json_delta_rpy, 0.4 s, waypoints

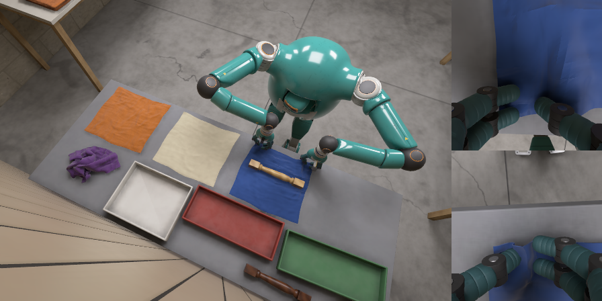R 346 -94 15, 1 0 -100, 0 100 0, 9, tips 0 -13 143, 12 13 144, -12 13 145. L 347 162 16, -1 -1 -100, -1 -100 1, 13, tips 0 16 144, 12 -14 145, -12 -14 145. Base. Camera 922 -72 1116, -39 -15 -91, -40 92 2

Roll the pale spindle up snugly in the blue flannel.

{"right": {"position": {"x": -0.1, "y": 2.5, "z": -1.8}, "rotation": {"roll": 0.0, "pitch": 0.2, "yaw": 0.0}, "grip": 0.04, "thumb": {"thumb_x": 0.0, "thumb_y": 3.8, "thumb_z": -0.3}, "index": {"index_x": 0.0, "index_y": -2.7, "index_z": 0.2}, "middle": {"middle_x": 0.0, "middle_y": -2.7, "middle_z": 0.1}}, "left": {"position": {"x": -0.1, "y": -2.9, "z": -2.6}, "rotation": {"roll": 0.0, "pitch": 0.2, "yaw": 0.0}, "grip": 0.04, "thumb": {"thumb_x": 0.0, "thumb_y": -6.7, "thumb_z": -1.9}, "index": {"index_x": 0.0, "index_y": 4.0, "index_z": -1.1}, "middle": {"middle_x": 0.0, "middle_y": 4.5, "middle_z": -1.1}}, "base": {"forward": 0.1, "left": 0.1, "turn_left": 0.0}}
